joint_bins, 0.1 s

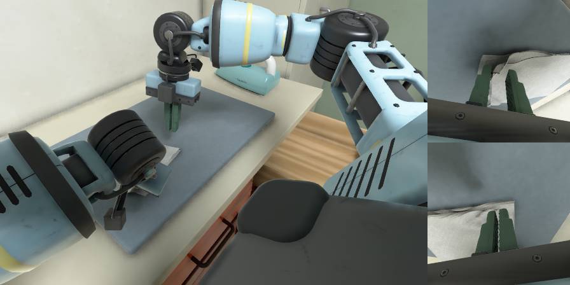R joints -41 119 73 93 -73 84 99, 531 -364 977, 4 17 -99, -93 -36 -10, 4. L joints 117 -15 -89 79 -122 80 -156, 487 -221 937, 47 -23 -85, 86 35 38, 22. Torso joints 387. Head -52 40. Camera 174 -67 1299, 47 -61 -64, -79 -61 0

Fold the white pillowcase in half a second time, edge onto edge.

128 128 128 128 128 128 128 16 126 130 130 130 130 126 128 50 128 128 128
